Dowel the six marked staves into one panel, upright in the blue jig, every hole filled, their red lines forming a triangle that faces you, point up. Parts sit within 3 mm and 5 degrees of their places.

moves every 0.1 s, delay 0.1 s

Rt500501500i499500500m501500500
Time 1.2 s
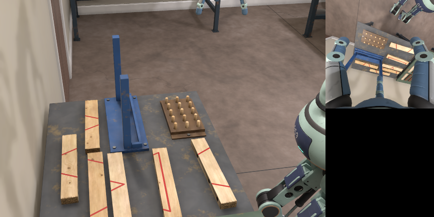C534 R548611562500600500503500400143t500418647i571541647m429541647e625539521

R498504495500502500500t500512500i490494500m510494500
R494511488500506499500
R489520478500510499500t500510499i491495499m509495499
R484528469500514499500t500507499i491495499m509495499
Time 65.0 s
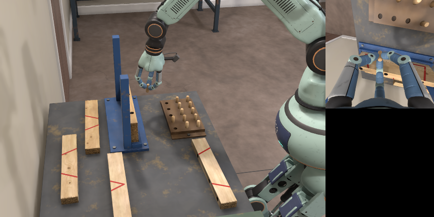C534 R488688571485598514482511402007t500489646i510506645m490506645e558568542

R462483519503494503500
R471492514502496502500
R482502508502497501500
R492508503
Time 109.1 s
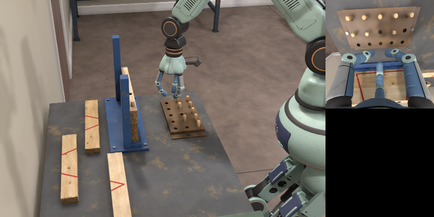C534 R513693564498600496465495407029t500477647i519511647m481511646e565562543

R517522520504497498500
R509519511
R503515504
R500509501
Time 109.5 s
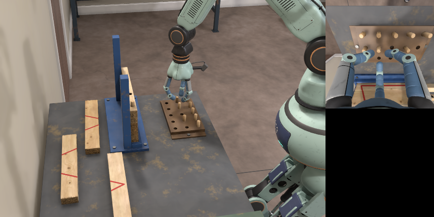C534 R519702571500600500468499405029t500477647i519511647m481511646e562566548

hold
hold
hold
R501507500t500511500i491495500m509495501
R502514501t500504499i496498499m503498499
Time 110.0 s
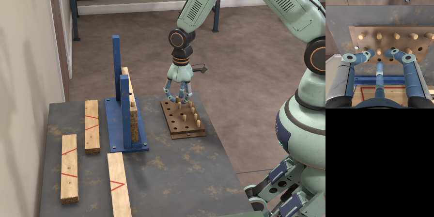C534 R519704571500600500468500405029t500477647i519511647m481511646e561568549

R501515501t500504500i497498500m503499500
R500511500t500505500i495497500m505497500
R500506500t500504500i496498500m503498500
Rt500504500i496498500m504497500
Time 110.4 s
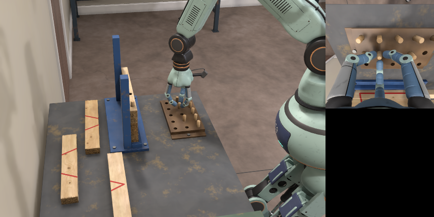C534 R520710572500600500468500405014t500486647i513507647m487508647e558571550

Rt500505498i494497497m506497497
R500498499t500509495i489493493m511494493
R500492499t500512493i484491490m515491490
R500485500t500511494i486492491m514492491
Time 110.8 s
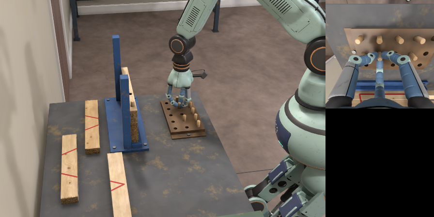C534 R520710572500600500468500405008t500489646i510506646m489506646e558571550

R498483500i485492491
R494483500
R488484500m514492492
R482482499
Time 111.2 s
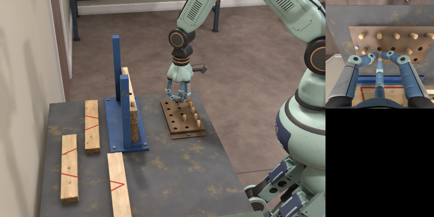C534 R518703571499600500468500405007t500489645i510506646m490506645e561567549

R471475499
R462468499
R457465499
R454464499
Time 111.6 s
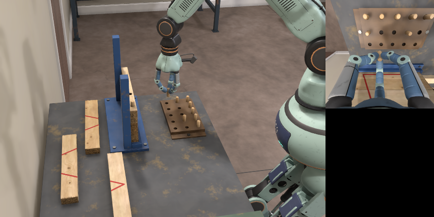C534 R507692571500600500468500405007t500489646i510506646m490506645e562566546

R454464499
R454465499
R455467499
R458472499
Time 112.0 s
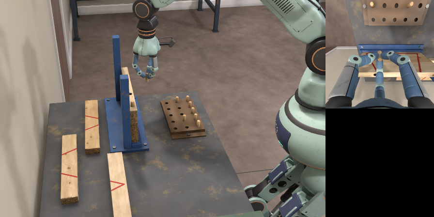C534 R487676570500600500468500405007t500489646i510506646m490506645e558569545

R465482499
R473492499
R484503499
R492508500
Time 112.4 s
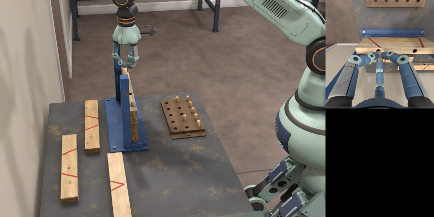C534 R471667570500600500468500405007t500489646i510506646m490506645e551578545

R497507500
hold
hold
hold
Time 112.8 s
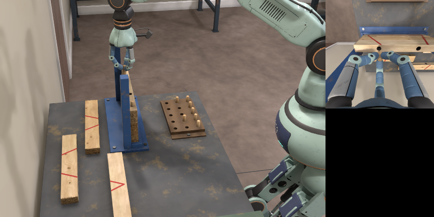C534 R469670569500600500468500405007t500489646i510506646m490506645e549581545

R502503502t500509496i488493493m512494494
R503506503499500500500t500507497i490494494m510495495
R502509502t500506497i491495495m508496496
R501510501t500506497i492495496
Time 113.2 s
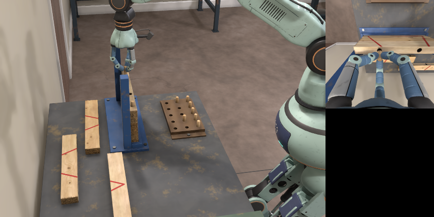C534 R470672570500600499468499405007t500489646i510506646m490506646e549581546

R500510501i492496496m507497496
R500509501t500505497i493496496
R500509500t500505498m506497497
R500508500
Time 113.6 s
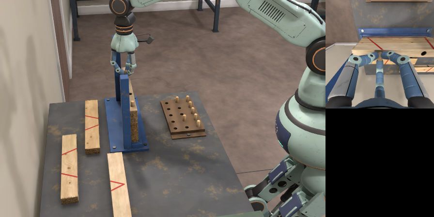C534 R470676571500600499468499405008t500489646i511506646m490506646e548582546

R500505500m505497497
Ri493497497
Rt500504498i494497497
hold
Rt500503498i495497497m504498498
Rt500501499i498499499m501499499
Rt500499500i501501500m499501500
Rt500497500i503502500m497502500
Rt500495500i504503500m496503500
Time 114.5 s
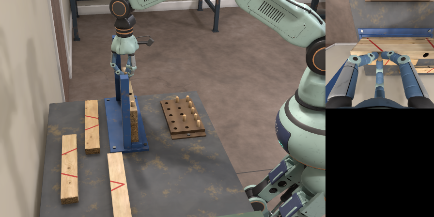C534 R470677570500600499468499405010t500488646i511506646m489507646e548583546

Rt500490500i508505500m492505500
Ri506504501m494503501
hold
Rt500499501
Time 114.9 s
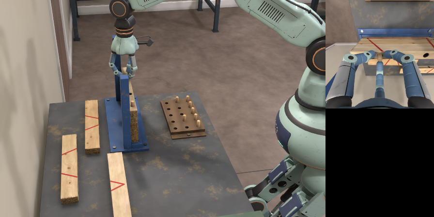C534 R470678570500600499468499405026t500479646i518511646m482511646e548583546

Ri501500500
R500499500
R500499500i501500500
R500496500
R501489500
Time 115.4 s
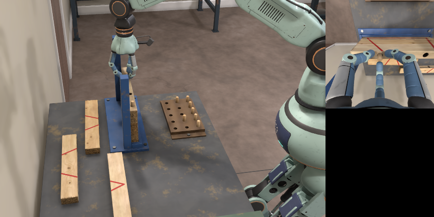C534 R470677570500600499468499405029t500478647i519511647m481511646e548583546

R502483499
R509484494500499500500
R519490488
R531502484
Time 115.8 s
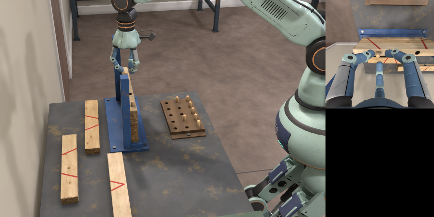C534 R473671569500600499469499405029t500478647i519511647m481511646e551579545

R542514482500500500500
R548523481
R549527483
R551531483
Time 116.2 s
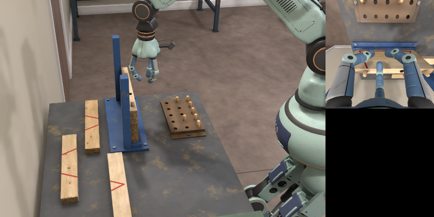C534 R491678561499600499469499405029t500478647i519511647m481511646e560567541

R550531484
R549531484
R547531485501500499500
R540529488
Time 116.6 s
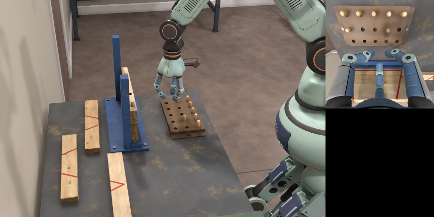C534 R513692554499600500469499405029t500478647i519511647m481511646e565561539

R530525490
R517521494
R506517498
R501510500
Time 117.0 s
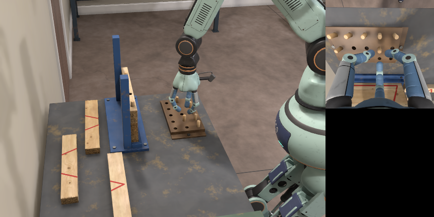C534 R524702551500600500469500405029t500478647i519511647m481511646e564562538

hold
hold
hold
R499508500t500506500i491495500m509495500
R498516500
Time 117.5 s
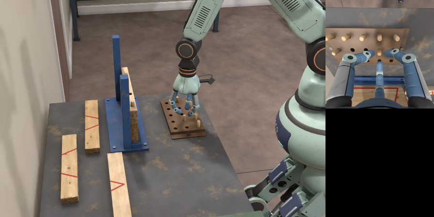C534 R524704551500600500469500405028t500478647i519511647m481511647e561564539

R498515500t500506500i495497500m505497500
R499511499t500506500i496498500m504498500
R500506500t500503498i496498498m503498498
Rt500507496i490495495m509495495
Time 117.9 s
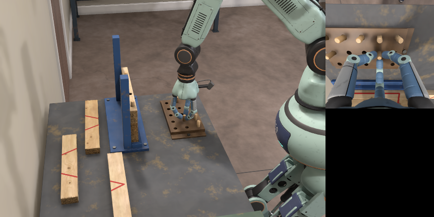C534 R523710551500600500469500405013t500485647i512507647m488507647e558567539

R500500500t500504499i496498498m504498498
R500498500t500508498i492495496m509495496
R500491500t500512495i486492492m514492492
R499483500t500513493i485490490m516491490
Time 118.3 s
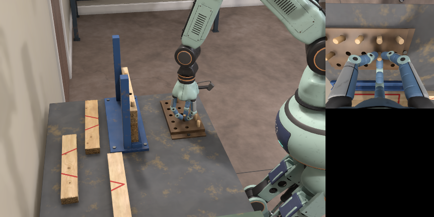C534 R523710551500600500469500405008t500488647i510506646m490506646e558568539

R491476498t500511494i487492492m513492492
R482472496t500509495i488493493m512493493
R470468494i489493494m511493494
R462464492
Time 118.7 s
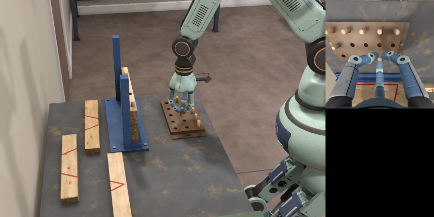C534 R519700550500600500469500405007t500488646i510506646m491506646e563562537

R458462491t500509496
R457463491
R456464491i490493494
R456464491t500508496m510494494
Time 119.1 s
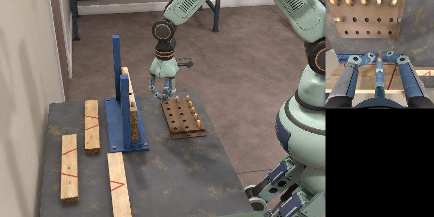C534 R502684546500600500469500405007t500488646i510506646m490505646e564561534

R458467491i491494495m509495495
R462473492t500507496i492495495m508495495
R468483493t500507497
R475492495i493495496
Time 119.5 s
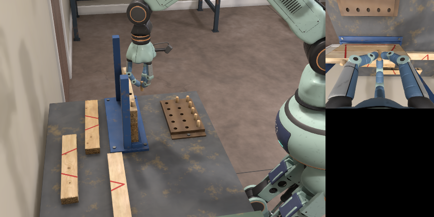C534 R484669542500600500469500405007t500488646i510506646m490505646e560565532

R485502497t500508496i491494495m509494495
R493509499t500509495i490494494m510494494
R498507500i491494495
Rt500508496
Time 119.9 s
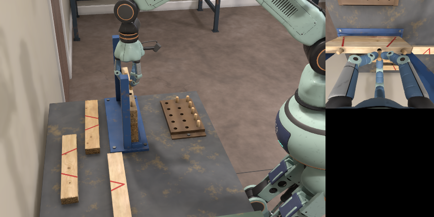C534 R476669541500600500469500405007t500488646i510506646m490505646e555570532

Rt500509496i489493494m511493494
Rt500510495i488492493m512493493
R500501500t500509495i489493493m511493493
R498504500t500508496i491494494m509494494
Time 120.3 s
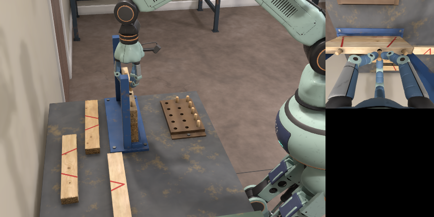C534 R476670541500600500469500405007t500488646i510506646m491505646e555570532

R497507500i492494495m508495495
R498508500t500507497i493495496m507496496
R499509500t500506497
R500509500i494495496
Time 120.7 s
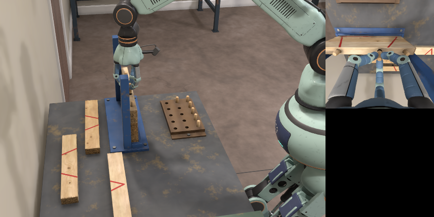C534 R476672541500600500469500405008t500488646i510506646m490505646e554571532

R500509500i494495497m506496497
R500509500
R500508500i494496497
R500505500t500506498
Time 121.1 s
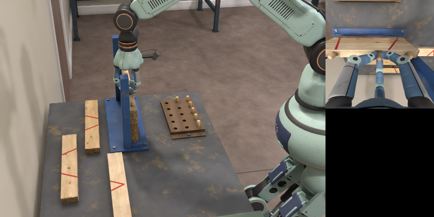C534 R476676541500600500469500405008t500488646i510506646m490505646e553573532

hold
hold
hold
Rt500503498i497498498m503498498
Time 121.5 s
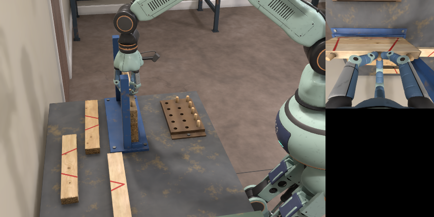C534 R476677541500600500469500405009t500487646i511506646m490506646e552573532

Rt500500499i500499500m501500500
Rt500498500i502501500m498501500
Rt500496500i504502500m496502500
R500500500t500490500i509506500m490505500
Rt500476500i519511500m481511500
Rt500468499i526515500m473516500
Rt500475500i523513500m477514500
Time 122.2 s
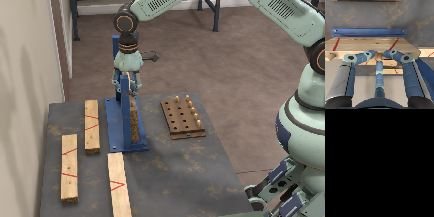C534 R476677541500600500469500405031t500475647i520511647m480511646e552573532

hold
Rt500496500i507504500
hold
hold
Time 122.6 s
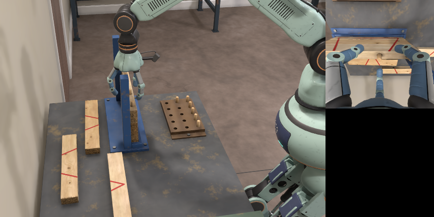C534 R476677541500600500469500405081t500450647i541524647m458524646e552573532

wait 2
R500499500
R500498500
R500492500
R499484500500501500500
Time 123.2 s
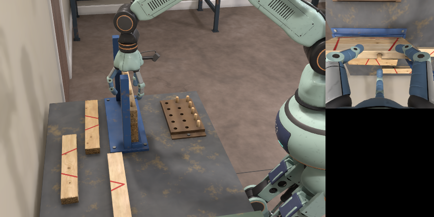C534 R476677541500600500469500405083t500450646i542524647m458524646e552573532

R494480499500503500500
R485482499499507499500
R473488495498513499500
R462492490498520499500
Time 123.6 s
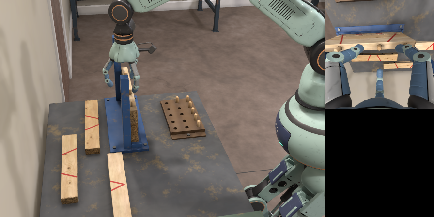C534 R471669540500600499461500408083t500450646i542524647m458524646e553573532

R461494481499523499500
R468495470499522499500
R475497458499522500500
R482502452500521501500
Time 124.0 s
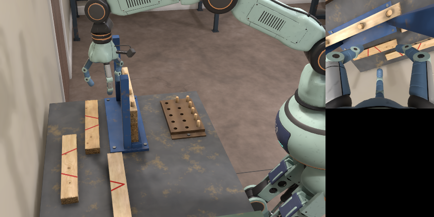C534 R456666530502600497433499425083t500450646i542524647m458524646e542589529

R485510450500520502500
R486521454500518504500
R487532459499516505500
R490540463499514505500
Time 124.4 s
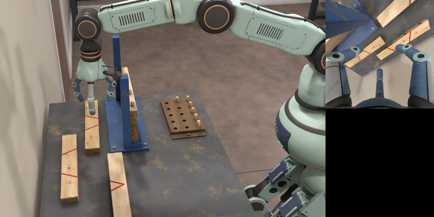C534 R450673509497600498415497448083t500450646i542524647m458524646e538599519

R492544466499514506500
R492546466498514506500
R493543469497512506500
R494540472498511506500
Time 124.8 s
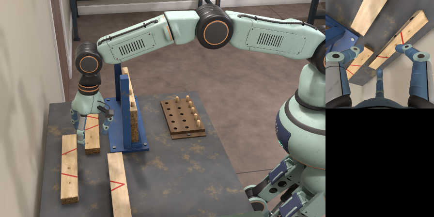C534 R446692494489599497406489467083t500450646i542524647m458524646e537608511

R496530478498509505500
R497520485498506503500
R498512492499503502500
hold
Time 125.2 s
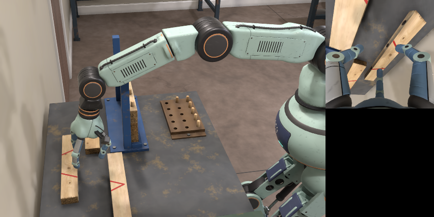C534 R444703485484599496404483479083t500450646i542524647m458524646e536615506

hold
R500499500
R500500500
B504499500
B516497500
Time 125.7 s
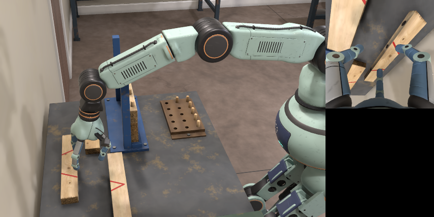C534 R444704485483598496404482479083t500450646i542524647m458524646e536615506

B530494500
B539492500
B536492500
B523495500
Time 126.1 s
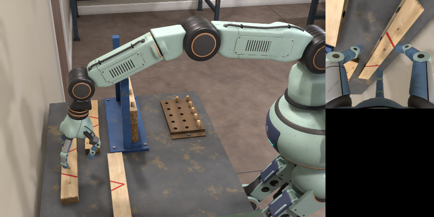C534 R433704487483598496404482479083t500450646i542524647m458524646e525615508

hold
hold
hold
hold
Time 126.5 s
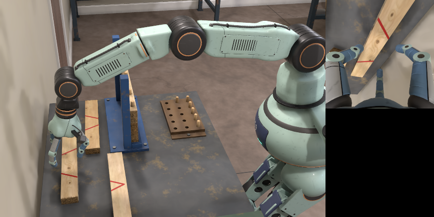C534 R428704488483598496404483479083t500450646i542524647m458524646e519615509

hold
hold
hold
R501507501
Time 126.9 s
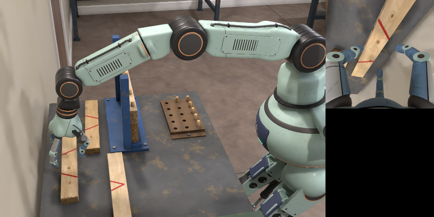C534 R428704488483598496404483479083t500450646i542524647m458524646e519615509

R501515501500501500500
R500519501
R500518500
R500516500
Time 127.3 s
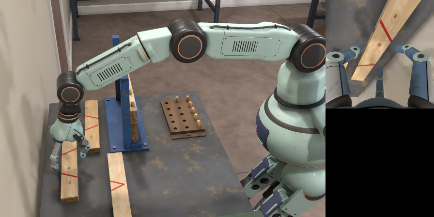C534 R428709489483598497404483479083t500450646i542524647m458524646e519618509

R500512500
R500508500
hold
hold
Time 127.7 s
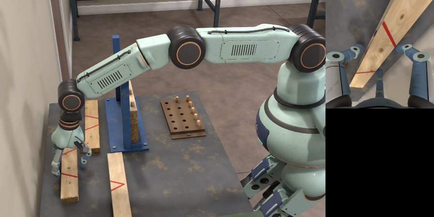C534 R428714489483598497404483479083t500450646i542524647m458524646e518622509

Rt500506500i495497500m505497500
Rt500512500i490494500m510494500
Rt500512500i490494500m510494500
Rt500511500i490494500m510494500
